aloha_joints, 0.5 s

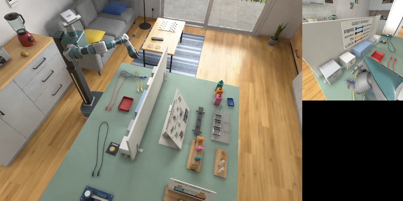R joints 111 6 -114 83 -112 90 -17, 662 24 1094, 55 15 -82, 26 -97 0, 12, tips 15 28 125, 15 66 125, 7 43 74, -10 40 66, -21 39 59. Torso joints 719. Base. Camera 979 -1403 2289, -8 59 -80, 99 12 -1
[1.942, 0.112, -1.996, 1.450, -1.957, 1.571, -0.298, 0.12, 0.015, 0.028, 0.125, 0.015, 0.066, 0.125, 0.007, 0.043, 0.074, -0.010, 0.040, 0.066, -0.021, 0.039, 0.059, 0.719, 0.000, 0.000, 0.000]

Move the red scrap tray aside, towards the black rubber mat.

[1.941, 0.114, -1.996, 1.451, -1.957, 1.569, -0.297, 0.12, 0.015, 0.028, 0.125, 0.015, 0.066, 0.125, 0.007, 0.043, 0.074, -0.010, 0.040, 0.066, -0.021, 0.040, 0.059, 0.719, 0.003, -0.023, -0.111]
